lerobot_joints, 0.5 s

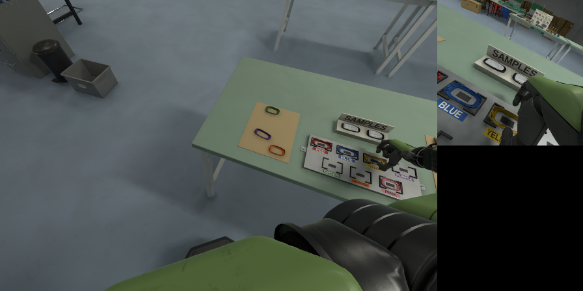R joints -54 82 58 18 118, 273 -700 25, 9 16 -98, 80 -61 -3, 28, tips 16 17 107, 16 76 108, 6 44 74, -10 40 66. Torso joints 704. Base. Camera 116 -21 663, 52 -16 -84, -29 -96 0
{"j1.pos": -53.7, "j2.pos": 82.1, "j3.pos": 58.2, "j4.pos": 17.8, "j5.pos": 118.5, "grip.pos": 29, "thumb_x.pos": 15.8, "thumb_y.pos": 17.2, "thumb_z.pos": 106.8, "index_x.pos": 16.0, "index_y.pos": 76.4, "index_z.pos": 108.1, "middle_x.pos": 6.5, "middle_y.pos": 43.9, "middle_z.pos": 74.2, "ring_x.pos": -10.0, "ring_y.pos": 40.1, "ring_z.pos": 65.6, "t1.pos": 704.3, "forward.pos": 0.0, "left.pos": 0.0, "turn_left.pos": 0.0}

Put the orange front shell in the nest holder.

{"j1.pos": -53.8, "j2.pos": 82.1, "j3.pos": 58.3, "j4.pos": 17.8, "j5.pos": 118.4, "grip.pos": 29, "thumb_x.pos": 15.7, "thumb_y.pos": 17.1, "thumb_z.pos": 106.8, "index_x.pos": 15.9, "index_y.pos": 76.5, "index_z.pos": 108.0, "middle_x.pos": 6.5, "middle_y.pos": 43.9, "middle_z.pos": 73.5, "ring_x.pos": -10.0, "ring_y.pos": 39.8, "ring_z.pos": 66.0, "t1.pos": 746.5, "forward.pos": 0.0, "left.pos": 0.0, "turn_left.pos": 0.0}
